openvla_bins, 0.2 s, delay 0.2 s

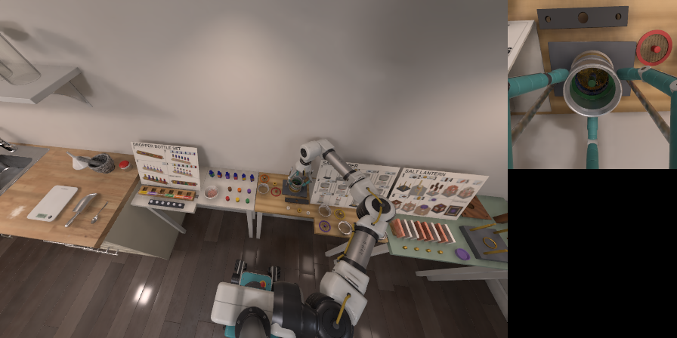R 271 75 1055, 1 57 82, -78 -52 36, 70, tips 0 -41 199, 36 21 199, -36 21 199. Base. Camera 1878, 0 -57 -82

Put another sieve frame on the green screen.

128 129 130 128 128 128 81 128 128 128 128 128 128 128 128 128 128 128 128
